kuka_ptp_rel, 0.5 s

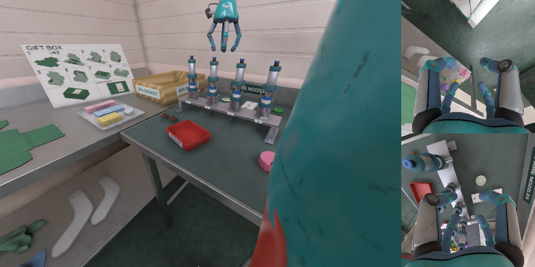R joints 75 99 -76 80 -74 88 -34, 407 -610 256, 0 1 -100, -85 -53 -1, 55, tips 0 -34 123, 34 0 123, 0 34 123, -34 0 123. L joints 73 64 -76 132 -97 82 -97, 333 218 137, 1 0 -100, -100 1 -1, 59, tips 0 36 123, 36 0 123, 0 -36 123, -36 0 123. Torso joints 485. Base. Head -54 34. Camera 128 -72 274, 48 -67 -57, -81 -58 0

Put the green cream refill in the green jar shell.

R: PTP_REL {A1 -10.58, A2 -3.81, A3 -10.67, A4 -7.26, A5 4.95, A6 -19.11, A7 -12.82}
R: GRIP(55.6)
L: PTP_REL {A1 0.06, A2 0.08, A3 0.07, A4 0.02, A5 0.11, A6 0.02, A7 -0.05}
L: GRIP(59.7)
